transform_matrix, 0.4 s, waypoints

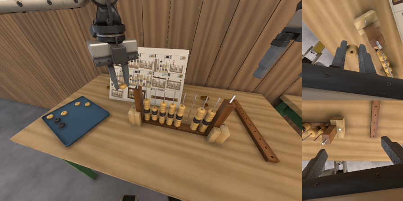R 369 -330 286, 0 0 -100, 0 -100 0, 110. L 401 102 231, -1 1 -100, 56 -83 -1, 24. Base. Head 1 41. Camera 124 2 400, 76 1 -66, 2 -100 0
right matrix: 1.000 0.000 0.000 0.369 0.000 -1.000 -0.001 -0.330 0.000 0.001 -1.000 0.286; gripper: 0.110
left matrix: 0.829 0.559 -0.006 0.401 0.559 -0.829 0.007 0.102 -0.001 -0.010 -1.000 0.231; gripper: 0.024
base: 0.000 0.000 0.000
head: 0.020 0.715

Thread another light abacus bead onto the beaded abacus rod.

right matrix: 1.000 0.000 0.000 0.370 0.000 -1.000 0.000 -0.330 0.000 0.000 -1.000 0.286
left matrix: 0.765 0.644 -0.003 0.424 0.644 -0.765 0.005 0.015 0.001 -0.006 -1.000 0.240; gripper: 0.015
